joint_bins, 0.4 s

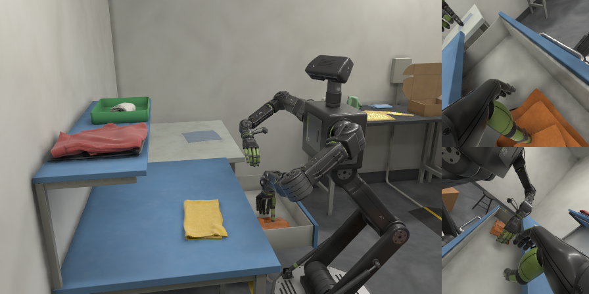R joints 117 87 -140 118 -36 52 89, 300 -242 881, -1 35 -94, 1 94 35, 56, tips 15 11 124, 21 83 125, 4 83 125, -13 83 121, -28 86 109. L joints 68 31 -107 116 59 -48 3, 291 18 728, 0 18 -98, 0 98 18, 96, tips 15 9 124, 21 -102 125, 4 -103 126, -13 -103 122, -27 -99 105. Torso joints 378. Base. Camera 725 1529 1574, -13 -94 -31, -99 15 -1

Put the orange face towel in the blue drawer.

128 128 128 128 128 128 128 150 128 128 128 128 128 128 128 128 128 128 128 128 128 128 128 129 129 128 132 125 125 131 242 128 126 129 128 130 128 128 130 128 128 130 128 128 129 129 128 128 128 128
